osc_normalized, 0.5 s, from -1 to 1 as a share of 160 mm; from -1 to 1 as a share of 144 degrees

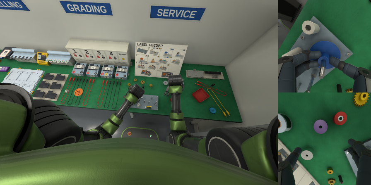R 510 -209 77, 0 0 -100, -92 38 0, 116, tips 0 -68 146, 12 65 147, -12 66 147. L 411 79 29, -7 -5 -100, 80 59 -9, 16, tips 0 17 129, 12 -16 130, -12 -16 131. Base. Camera 93 6 843, 42 4 -91, 10 -100 0

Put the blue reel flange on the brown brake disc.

[0.416, -0.491, -0.012, -0.002, -0.002, -0.019, -0.25, 0.000, 0.101, 0.002, 0.000, -0.102, 0.001, 0.000, -0.103, -0.001, 0.007, 0.047, 0.281, 0.000, -0.001, 0.000, 0.56, 0.000, 0.037, 0.004, 0.000, -0.041, 0.004, 0.000, -0.041, 0.005, 0.000, 0.000, 0.000]
